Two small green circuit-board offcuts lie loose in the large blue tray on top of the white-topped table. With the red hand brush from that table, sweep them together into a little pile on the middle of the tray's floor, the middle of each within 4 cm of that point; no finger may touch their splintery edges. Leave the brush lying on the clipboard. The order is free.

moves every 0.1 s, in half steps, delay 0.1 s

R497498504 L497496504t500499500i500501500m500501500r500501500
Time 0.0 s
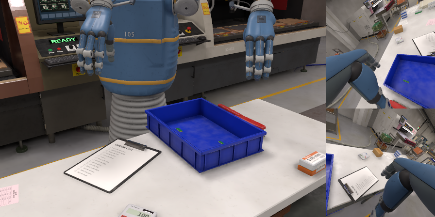C523 R437581568500600500482500402154t526483696i537667699m507668700r478668694e375444656 L585585565500600500518500598154t527517696i537333698m507332700r478331694e539438639

R486492508 L498496505500494500500t500491502i500509501m500509500r500509500
R467482514 L501496506499484503500t500489501i500512501m500512500r500512500
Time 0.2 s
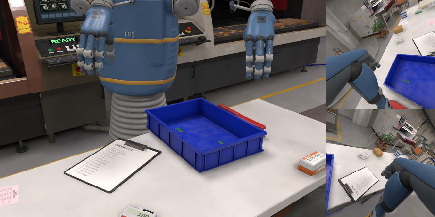C523 R437581568500600500482500402154t526483696i537667699m507668700r478668694e374444656 L585585565500600500518500598154t527515697i537336699m507334699r478334694e539438639

R437470523 L503494510500472504500t500484501i500514501m500512500r500512500
R410458532 L505494513500462504500t500488500i500512500m500512500r500512500
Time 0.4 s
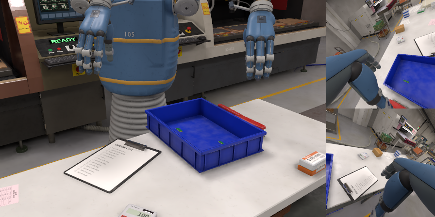C523 R434579569500600500482500402154t526483696i537667699m507668700r478668694e371443659 L585585565499600500512500599135t527505698i537346700m507343699r478343694e538437639

R393450539 L504492516501456506500t499488500i500512500m500512500r500512500
R386446543 L505494518499452507500t499487500i500511500m500512500r500512500
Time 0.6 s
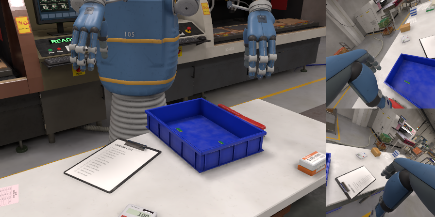C523 R428576571500600500482500402154t526483696i537667699m507668700r478668694e368442661 L585585566497600500503500600123t527499698i537352700m507349699r478348694e537437639

R382444543 L507494517499450507500t500487500i500512500m500512500r500512500
R382444543 L510496517499450507500t500488500i500512500m500512500r500512500
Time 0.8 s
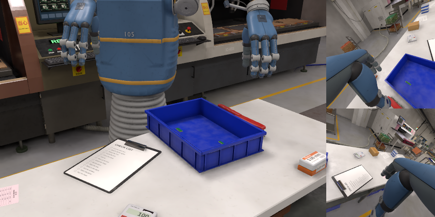C523 R417571575500600499482499402154t526483696i537667699m507668700r478668694e355439670 L586585567494600499486500599104t526489698i537360700m507358699r478358694e533436640

R385446541 L510496517501450506500t500490500i500511500m500512500r500512500
R390448541 L509494516501450506500t500491500i500512500m500512500r500512500
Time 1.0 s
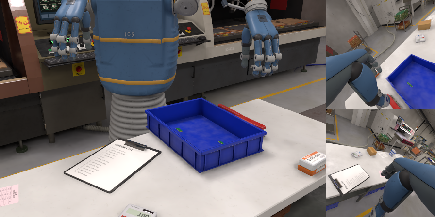C523 R408567578501600499482499402154t526483696i537667698m507668700r478668694e346439678 L587585568492600499473499596090t526483698i537368700m507366699r478366694e530436641

R408456535 L507494517501450506500t500491500i500512500m500512500r500512500
R429466528 L507494517501450506500t500491500i500512500m500512500r500512500
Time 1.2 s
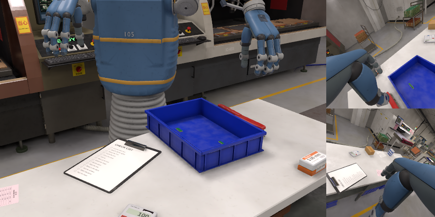C523 R400563581501600499482499402154t526483696i537667698m507668700r478668694e338439684 L587585569490600498459498591077t526478698i537376700m507373700r478373694e527436641

R455480518 L507494517501450506500t500491500i500512500m500512500r500512500
L509494516501450506500t500491500i500511500m500512500r500512500
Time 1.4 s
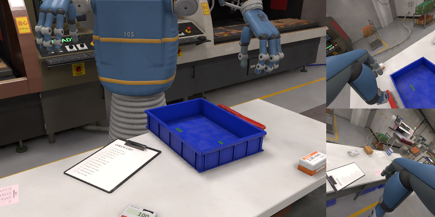C523 R395561583501600499482500402154t526483696i537667698m507668700r478668694e335440688 L588584570489599497447497585064t526472698i537383700m507381700r478381694e524435642

L509494516501450506500t500491500i500505500m500505500r500505500
L507494517501450506500t500491500i500504500m500505500r500505500
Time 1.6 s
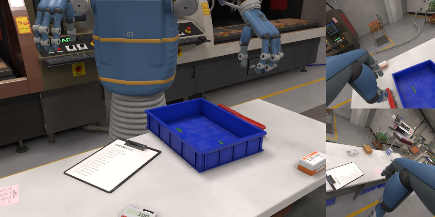C523 R394561583500600500482500402154t526483696i537667698m507668700r478668694e334440688 L588584571487599495436495577053t526467698i537389700m507387700r478387694e523435643

R497496504 L508494518501450506500t500498500i500503500m500501500
L506494519499450507500t501491498i500508498m500506499
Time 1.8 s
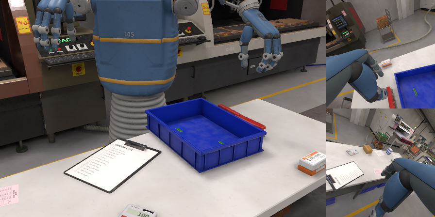C523 R394561583500600500482500402154t526483696i537667698m507668700r478668694e334440688 L589584572486599494426494567047t526462698i537390700m507389700r478389694e523433645

L506494519499450507500t500498500i500502500m500501500
L506494519499452507500t501489498i500504499m500503499
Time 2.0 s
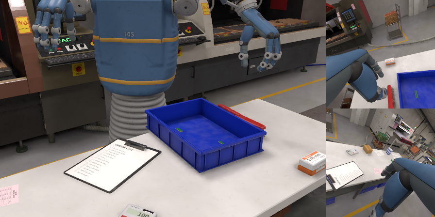C523 R394561583500600500482500402154t526483696i537667698m507668700r478668694e334440688 L590584573485599492419493559042t527460697i537394699m507391699r478389694e524432647

L505494518501452506500t500503501i500496501m500499501
L505496518501452506500t500502500
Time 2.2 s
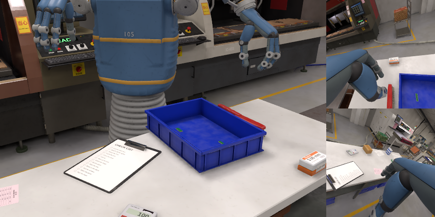C523 R394561583500600500482500402154t526483696i537667698m507668700r478668694e334440689 L590583575485598489411491544037t527455697i537394699m507391699r478389694e528430651

L505496518502450508500t499505501
L505496518500450509500
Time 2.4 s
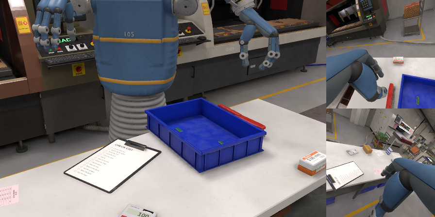C523 R394561583500600500482500402154t526483696i537667698m507668700r478668694e334440688 L591584576485598487406489531044t527460698i537391700m507390700r478389694e530430652

L505494518500450509500e540498505
L504496519500450509500e532502500
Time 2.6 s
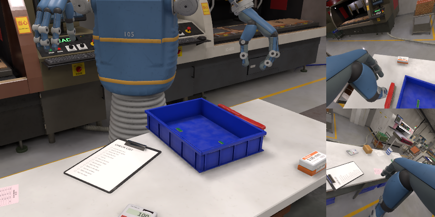C523 R394561583500600500482500402154t526483696i537667698m507668700r478668694e334440688 L591583576484598486403488521044t526460698i537391700m507390700r478389694e532429653

L504496519500452509500e528504496
L505494518500452509500e523506492
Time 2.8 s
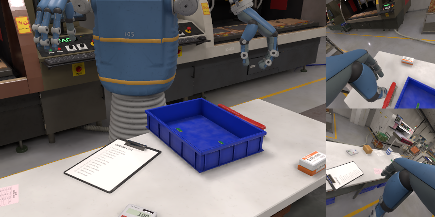C523 R394561583500600500482500402154t526483696i537667698m507668700r478668694e334440688 L592583578484597483401485504044t526461698i537391700m507390700r478389694e535429654

L505494518500452509500e523506487
L505494518502450508500e521508484
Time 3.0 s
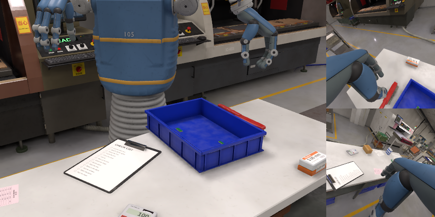C523 R394561583500600500482500402154t526483696i537667698m507668700r478668694e334440688 L593583579485597481402482490044t526461698i537391700m507390700r478389694e536429654

L505496518502450508500e517510481
L504496516502450508500e516512480
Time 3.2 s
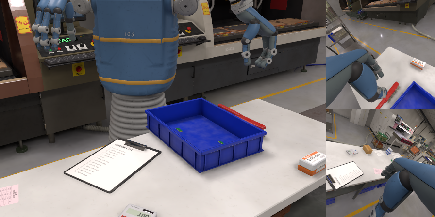C523 R394561583500600500482500402154t526483696i537667698m507668700r478668694e334440688 L593583580486597479405481476044t526461698i537391700m507390700r478389694e537430653

L504496516500452509500e516512480
L504494516499454507500e515510478
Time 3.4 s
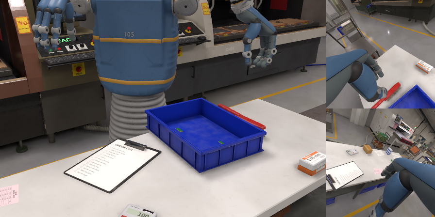C523 R394561583500600500482500402154t526483696i537667698m507668700r478668694e334440689 L594583581486596478409479463044t526461698i537391700m507390700r478389694e538430652

L503496514499460507500e513510479
L502496512500468504500e510510481
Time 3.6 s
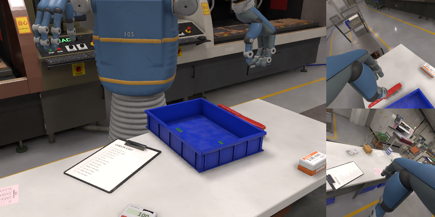C523 R394561583500600500482500402154t526483696i537667698m507668700r478668694e334440688 L594582582487596476415477453044t526461698i537391700m507390700r478389694e539431651

L500496509500480504500e507510484
L498496505501490502500e505506488
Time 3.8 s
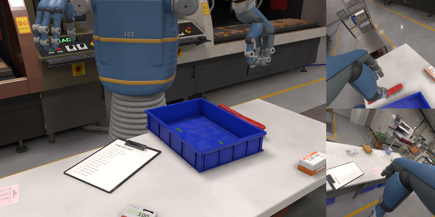C523 R394561583500600500482500402154t526483696i537667698m507668700r478668694e334440688 L595583582488596475419476446044t526461698i537391700m507390700r478389694e539431651

hold
hold
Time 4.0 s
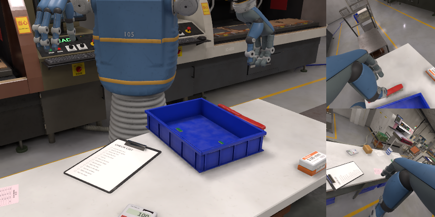C523 R394561583500600500482500402154t526483696i537667698m507668700r478668694e334440689 L595582582488596475420476445044t526461698i537391700m507390700r478389694e539431651

L499496503
hold
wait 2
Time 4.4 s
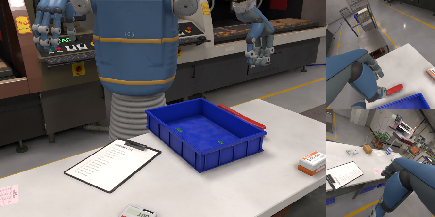C523 R394561583500600500482500402154t526483696i537667698m507668700r478668694e334440688 L595582582488596475420476445044t526461698i537391700m507390700r478389694e540431651

hold
R496494505 L498492505
L497492506
hold
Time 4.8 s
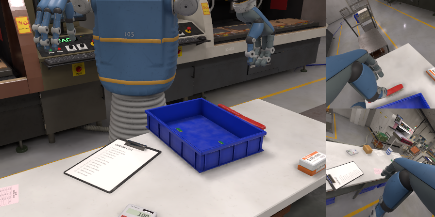C523 R394561583500600500482500402154t526483696i537667698m507668700r478668694e334440689 L595582582488596475420476445044t526461698i537391700m507390700r478389694e540431651

hold
hold
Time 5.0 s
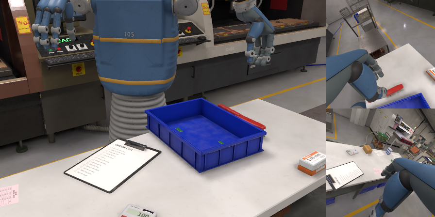C523 R394560583500600500482500402154t526483696i537667698m507668700r478668694e334440689 L595582583488596475420476445044t526461698i537391700m507390700r478389694e539431651

hold
L499498503
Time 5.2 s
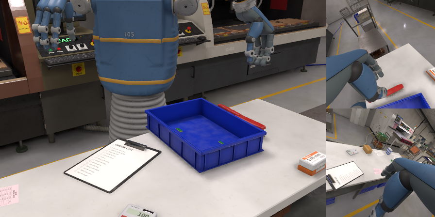C523 R394560583500600500482500402154t526483696i537667698m507668700r478668694e334440689 L595582583488596475420476445044t526461698i537391700m507390700r478389694e539431651

R497504504e507508492 L499504503e501512490
R497516504e505518493 L499514503e500522491
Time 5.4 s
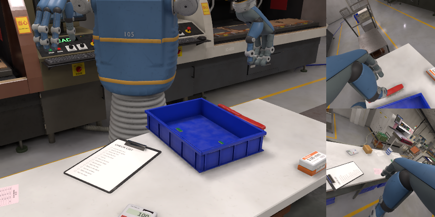C523 R394561583500600500482500402154t526483696i537667698m507668700r478668694e334440689 L595582583488596475420476445044t526461698i537391700m507390700r478389694e539431651

R497530504e505532493 L497528504e500536491
R497544504e504546491 L497540504e500550491
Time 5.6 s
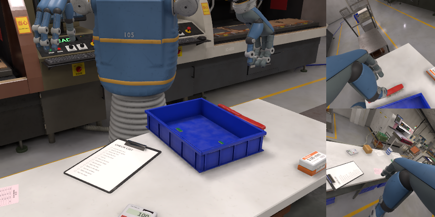C523 R394563583500600500482500402154t526483696i537667698m507668700r478668694e334441689 L595584583488596475420476445044t526461698i537391700m507390700r478389694e539433651

R499556503e502556487 L497554504e500558488
R497566504e503562485 L499564503e499566482
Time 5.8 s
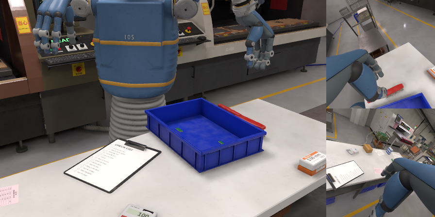C523 R394567583500600500482500402154t526483696i537667698m507668700r478668694e335445689 L595588583488596475420476445044t526461698i537391700m507390700r478389694e539437651

R497564504e501564486 L499564503e500566484
R497562504e502562487 L499562503e498566485
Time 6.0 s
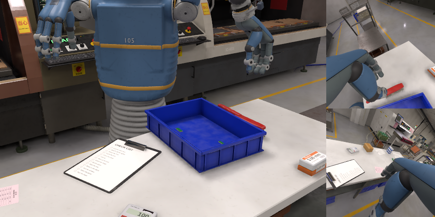C523 R394572583500600500482500402154t526483696i537667698m507668700r478668694e335450688 L595594583488596475420476445044t526461698i537391700m507390700r478389694e539442650

R499558503e501562490 L497556504e499564489
R497558504e501562490 L497556504e499564489
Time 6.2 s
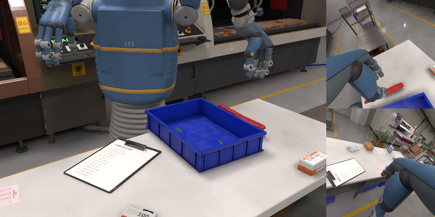C523 R394577583500600500482500402154t526483696i537667698m507668700r478668694e335455688 L595599583488596475420476445044t526461698i537391700m507390700r478389694e539447650

R497554504e501562490 L497552502e501562493
R497556504e501562490 L498554501e501562490
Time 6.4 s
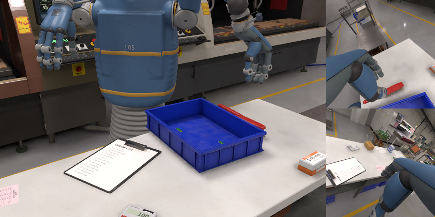C523 R394582583500600500482500402154t526483696i537667698m507668700r478668694e335459688 L595604583488596475420476445044t526461698i537391700m507390700r478389694e539451650

R499552503e500560491 L498552501e501562493
R499554503e501562490 L499554503e500562491
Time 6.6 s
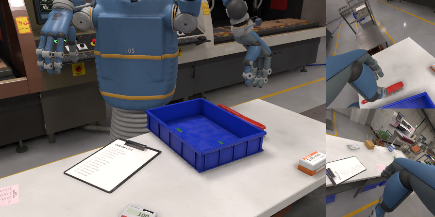C523 R394586583500600500482500402154t526483696i537667698m507668700r478668694e335464688 L595608583488596475420476445044t526461698i537391700m507390700r478389694e539456650

R499556503e501562490 L499554503e500562491
R497558504e501562490 L499556503e500562491
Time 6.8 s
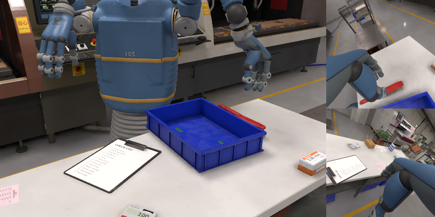C523 R394591583500600500482500402154t526483696i537667698m507668700r478668694e335468688 L595612583488596475420476445044t526461698i537391700m507390700r478389694e539460650

R497558504e501562490 L499556503e500562491
R497556504e501562490 L497554504e500562491
